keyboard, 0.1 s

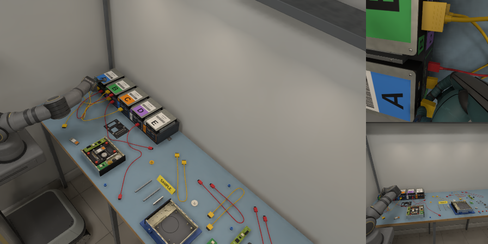R -411 1118 1378, -9 9 99, -8 99 -10, 0, tips 17 30 92, 15 46 93, 6 38 52. Base. Camera 1203, 7 72 70, 99 -10 0

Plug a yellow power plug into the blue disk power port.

> a2 s1 index 0 0 1 middle 0 0 1
